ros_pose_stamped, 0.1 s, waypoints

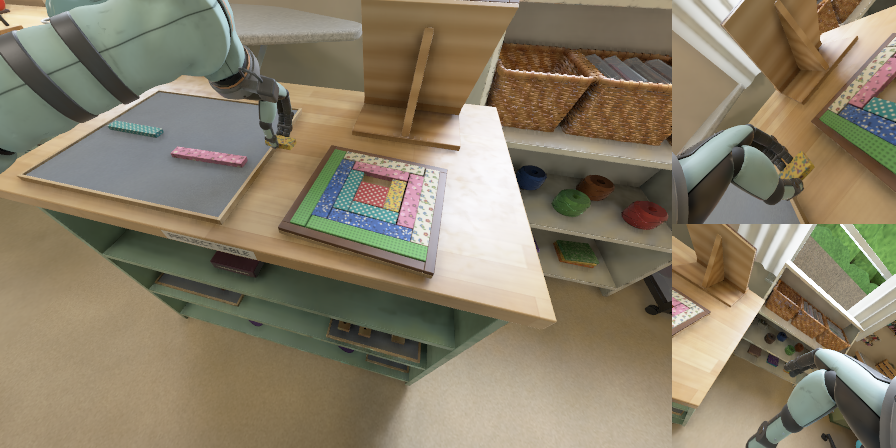R 405 -335 985, -1 10 -99, 82 -56 -7, 81, tips 13 -10 103, 18 89 104, 3 90 105. L 723 97 846, 0 0 -100, -94 35 0, 20, tips 13 -23 104, 18 -55 105, 4 -56 105. Base. Camera 327 -1 1088, 64 0 -77, 0 -100 0
right_pose: {position: {x: 0.4051, y: -0.3345, z: 0.9845}, orientation: {x: -0.884, y: -0.464, z: -0.020, w: 0.048}}
right_gripper: {position: 0.0806}
right_thumb: {thumb_x: 0.0126, thumb_y: -0.0103, thumb_z: 0.1033}
right_index: {index_x: 0.0178, index_y: 0.0890, index_z: 0.1043}
right_middle: {middle_x: 0.0034, middle_y: 0.0896, middle_z: 0.1053}
left_pose: {position: {x: 0.7228, y: 0.0968, z: 0.8462}, orientation: {x: 0.571, y: -0.821, z: -0.001, w: 0.001}}
left_gripper: {position: 0.0201}
left_thumb: {thumb_x: 0.0128, thumb_y: -0.0228, thumb_z: 0.1041}
left_index: {index_x: 0.0177, index_y: -0.0553, index_z: 0.1050}
left_middle: {middle_x: 0.0035, middle_y: -0.0558, middle_z: 0.1051}
base: {forward: 0.0000, left: 0.0000, turn_left: 0.000}

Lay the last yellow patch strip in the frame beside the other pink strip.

right_pose: {position: {x: 0.4051, y: -0.3343, z: 0.9847}, orientation: {x: -0.884, y: -0.464, z: -0.020, w: 0.048}}
left_pose: {position: {x: 0.6904, y: -0.0028, z: 0.8390}, orientation: {x: 0.565, y: -0.825, z: 0.000, w: -0.001}}
left_gripper: {position: 0.0053}
left_thumb: {thumb_x: 0.0136, thumb_y: -0.0332, thumb_z: 0.1015}
left_index: {index_x: 0.0170, index_y: -0.0493, index_z: 0.1034}
left_middle: {middle_x: 0.0040, middle_y: -0.0531, middle_z: 0.1040}
